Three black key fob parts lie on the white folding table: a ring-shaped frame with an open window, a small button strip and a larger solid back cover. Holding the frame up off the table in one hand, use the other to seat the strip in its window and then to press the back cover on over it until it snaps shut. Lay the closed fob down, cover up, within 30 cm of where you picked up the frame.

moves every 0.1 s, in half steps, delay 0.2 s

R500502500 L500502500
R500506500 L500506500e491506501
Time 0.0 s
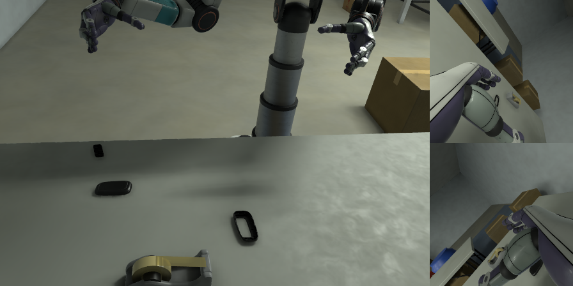C536 R452567437570516431430501429093t515490622i521603619m504605623r487605619l472601598e494585539 L577571446412507453454468583093t515510622i521397619m504395623r487394619l472399598e639586560

R500516500e494510506 L500516500e478516507
R499528502e490520509 L500528500e471528509
R499540502e490530509 L500540500e471538509
R500550500e493536508 L500550500e473542512
R501554498e496538505 L500556500e475540510
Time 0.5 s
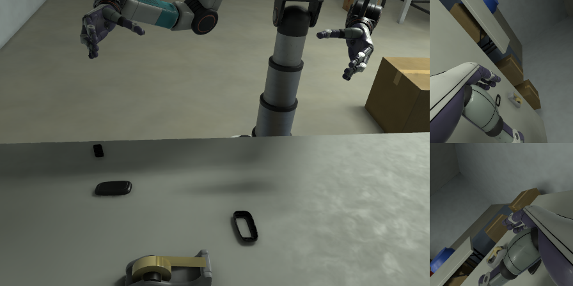C536 R451571437570516431430501429093t515490622i521603619m504605623r487605619l472601598e493588540 L577575446412507454454468583093t515510622i521397619m504395623r487394619l472399598e636589562

R500548500e496538505 L499548502e480540508
R499544502e496538505 L499542502e484540505
R499542502e494536504 L502542501e484540503
R500542500e495536502 L500542500e484540503
R500542500e495536502 L500542500e485540501
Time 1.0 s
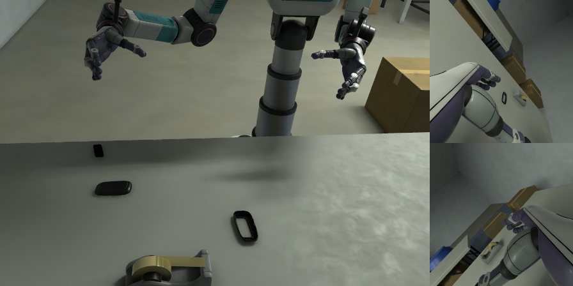C536 R451584437570516431430501429093t515490622i521603619m504605623r487605619l472601598e493598542 L577589446412507453454468583093t515510622i521397619m504395623r487394619l472399598e630600565

R500542500e495536502 L500542500e485540501
R500540500e495536502 L500542500e485540501
R500540500e495536502 L500542500e485540501
R500542500e497536503 L500544500e484538503
R500542500e497536503 L502542501e484538503
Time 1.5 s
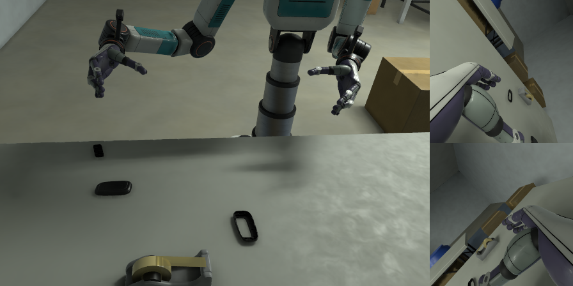C536 R451596437570516431430501429093t515490622i521603619m504605623r487605619l472601598e492609542 L577600446412507454454468583093t515510622i521397619m504395623r487394619l472398598e626611566

R500540500e495536502 L502538501e482538502
R499532502e492534504 L500532500e478538501
R499520502e492526506 L499520502e477530498
L499508502e483514500
Le490502499
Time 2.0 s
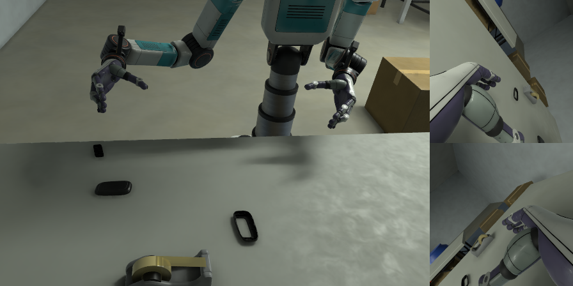C536 R451605437570516431430501429093t515490622i521603619m504605623r487605619l472601598e492619543 L577610446412507453454468583093t515510622i521397619m504395623r487394619l472398598e622622567

hold
hold
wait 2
Li499500500m500507501r500502501
Li497500500m500531498r500521503l500508504
Li495500500m501550485r500546495l502530507
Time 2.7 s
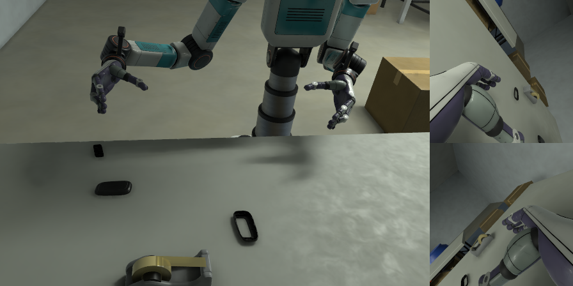C536 R451605437570516431430501429093t515490622i521603619m504605623r487605619l472601598e491621543 L577610446412507453454468583093t515510622i521397619m504395623r487394619l472398598e620623567

Lm502553472r503563471l507557492
Lm502535472r504550458l509556472
Li499500500r503525469
Lm501506492r501507483l504512478
Lm500503493
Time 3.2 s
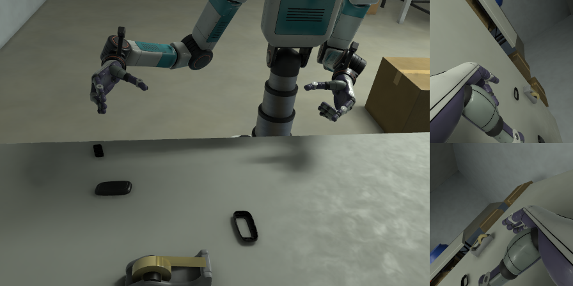C536 R451606437570516431430501429093t515490622i521603619m504605623r487605619l472601598e491621543 L577610446412507453454468583068t515510622i516397619m505457599r490461596l478455594e620623567

Lr500501495l502502495
Ri499500500m500493501r500498501 Lm500501496
Ri497500500m500469498r500479503l500492504
Ri495500500m501450485r500454495l502470507
Rm502447472r503437471l507443492
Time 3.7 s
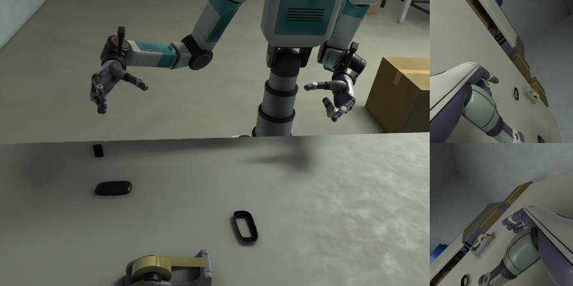C536 R451606437570516431430501429093t515490622i521603619m504603623r487605620l472601598e491621543 L577610446412507453454468583065t515510622i516397619m506463587r491468579l481468571e620623567

Rm502465472r504452462l509444472
Ri499500500m501484482r503477470l509467471
Rm501494492r501492482l504488478
Rm500497493l502496491
Rt500502500i500498501r500498494l501498495 L498502499t500498500i500502501
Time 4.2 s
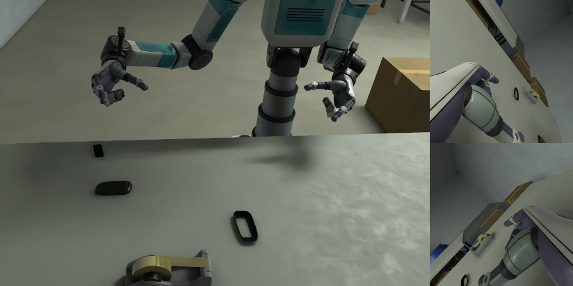C536 R451606437570516431430501429066t515490622i516603619m506540594r491535588l480536581e491621543 L577610446412507453454468583065t515510622i516397619m506463587r491469578l481468571e620623567

R497506501504502506500t500506500i499495501l501499498 L496504494503506497500t500494500i499505501e514508479
R495510502509504510500t500509500i499493502 L494504487505512493500t500491500i499507502e534516457
R491512501516506514500t500510500i500491502 L490504480506518487500t500490500i500509502e556522430
R487516500521508520500t500509499i500492502 L484504473510522484500t500490500e573522407
R485520501524510523500t500510492i500492497 L483504469511526481500t500489500i500507502e577516389
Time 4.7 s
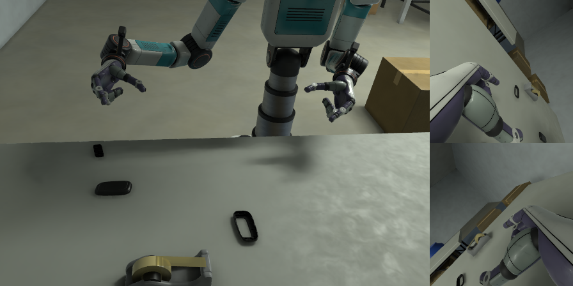C536 R451607437569521431429501430057t515496622i515598620m506537587r491532579l481532571e490620545 L576610445410510458457467584056t515504622i515402620m506463587r491469578l481468571e624625563

R485520501526512524500t500511487i500491491 L483506469512528479500t500493500i500505501e561508384
R484520503526512522500t500509487i500490486 L481506468510528478500t500498500i500507501
R485522501528510522500t501509491i501490487 L482504466508528477500i500502500
R485522501529510521500i502491492 L479504468508528477500t500499500i500503501
R485520501529510521500t501505497i501497496 L479504468506528477500
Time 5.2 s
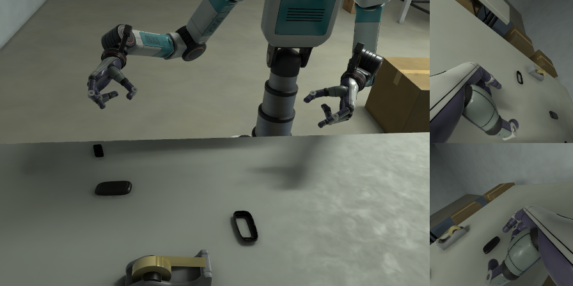C536 R446613438553553434422501438030t516514609i515581611m506537587r491532579l481532571e483614550 L570612436406532485473465590038t515492622i515413622m506463587r491469578l481468571e642628529

R485522501529510521500t500504498i500498499 L479504469504530476500t500498500
R486520504529510521500t500501500i500498499 L480504472504530476500i500505500m500501499l501500499
R485522501529512521500t500504500i501493499m500499497r500499497l501500498 L479504469502528475500t500494500i500510501m500502496r500501496l501500497
R483524500530512519500t500501500i500499500m500499500r500500499l501500500 L476504466502528477500t500499500i500499500m500500501r500500499l501499500
R483524500530510519500t500504499i500498500m500499499r500499499l501500499 L474504466500528477500m500499501r500500501
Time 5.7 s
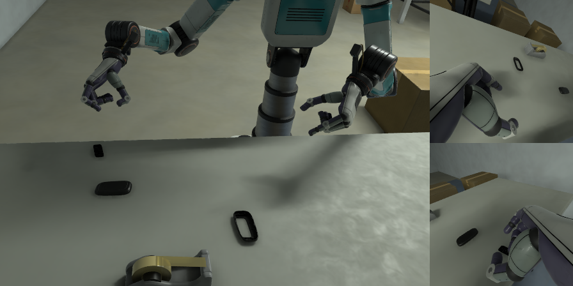C536 R442619438537576446417501445020t516521605i517575605m506537587r491532579l481532571e477611549 L566613429414550509489465593035t515490622i516417623m506464587r491469578l482468571e645623508

R483522500532510517500t500499499i499501500m500501501r500500501l501501501 L475504468498528476500m500499502
R485522499532510517500i500501500m500501501 L476504471495528477500
R487524495532510517500 L477506469495528477500t500501500l500500501
R487524494531510515500 L479506468495528477500e496444427
R487524495531510515500r500500499 L479504469493528478500e497440429
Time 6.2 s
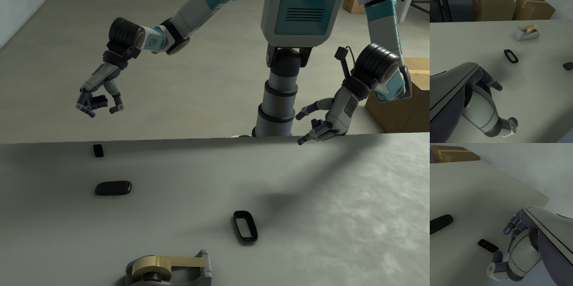C536 R436625439517593468411500454017t517522604i517573605m506536586r491531579l482532570e470608542 L559615421433568529507466594034t515489622i516416623m506464587r491469579l482467570e642614485

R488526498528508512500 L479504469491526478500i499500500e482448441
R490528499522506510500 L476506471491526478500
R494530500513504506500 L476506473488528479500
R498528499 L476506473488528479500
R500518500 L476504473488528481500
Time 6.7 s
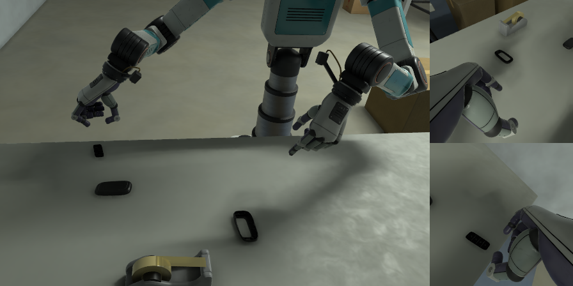C536 R432632439503600493407500462018t517522604i517574605m506537587r491531579l482533570e462604533 L554616413459582539525469592035t515490622i515416623m506464587r491469579l481468571e637600469

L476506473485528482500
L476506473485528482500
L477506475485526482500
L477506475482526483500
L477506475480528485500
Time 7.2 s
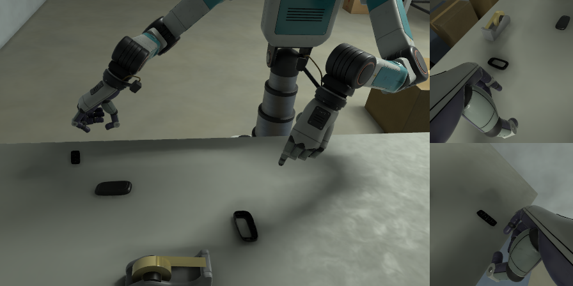C536 R432636439502600495407500463018t517522604i517574605m506537587r491532579l482533570e463604532 L548618405486592536544473586035t515490622i515416623m506464587r491469579l481468571e627590459

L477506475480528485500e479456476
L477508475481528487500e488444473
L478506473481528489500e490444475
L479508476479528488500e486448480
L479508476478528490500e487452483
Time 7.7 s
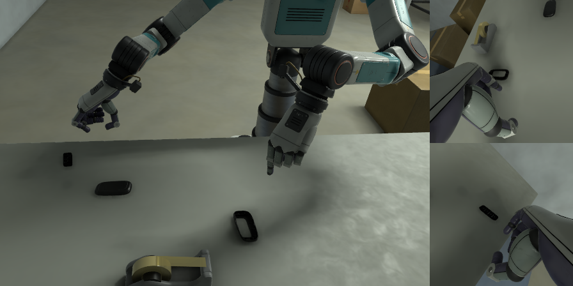C536 R432636439502600495407500463018t517522604i517574605m506537587r491532579l482533570e463604532 L542620396510598518564480574035t515490622i515416623m506464587r491469579l481468571e619577452

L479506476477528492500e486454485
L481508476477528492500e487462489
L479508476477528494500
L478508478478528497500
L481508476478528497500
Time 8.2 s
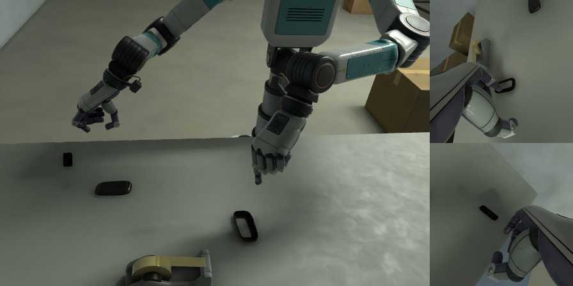C536 R432636439502600495407500463018t517522604i517574605m506537587r491532579l482533570e463604532 L537621389520598495579486559035t515490622i515416623m506464587r491469579l481468571e616567449

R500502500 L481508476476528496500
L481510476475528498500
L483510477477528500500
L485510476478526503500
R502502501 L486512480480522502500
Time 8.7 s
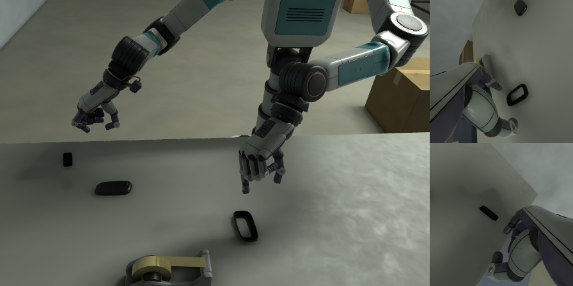C536 R432636438502600495407500463018t517522604i517574605m506537587r491532579l482533570e463604532 L531623381519593469592494538035t515490622i515416623m506464587r491469579l481468571e612568450

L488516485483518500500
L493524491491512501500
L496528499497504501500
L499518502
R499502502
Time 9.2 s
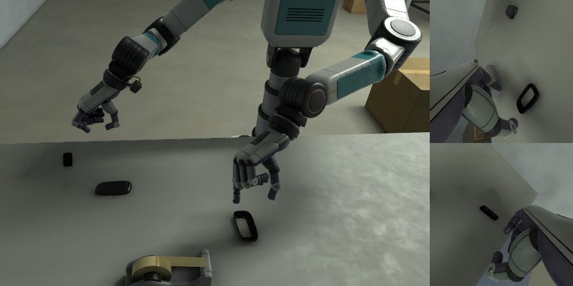C536 R432636439502600495407500463018t517522604i517574605m506537587r491532579l482533570e463604532 L528627375510587451598499520035t515490622i515416623m506464587r491469579l481468571e610572451

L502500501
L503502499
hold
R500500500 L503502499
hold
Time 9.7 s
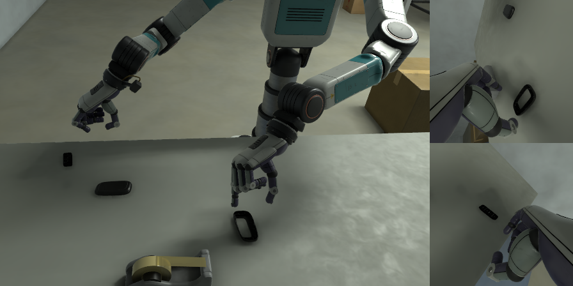C536 R432636439502600495407500463018t517522604i517574605m506537587r491532579l482533570e463604532 L527629376510587451598500520035t515490622i515416623m506464587r491469579l481468571e609573451

R492502493 L500506500496500501500
R481504483500502500500 L497514503490500499500
R465508467500504500500 L492524504486500497500
R449512451500504500500 L489532502482500496500
R441518444500504500500 L490536503479500495500
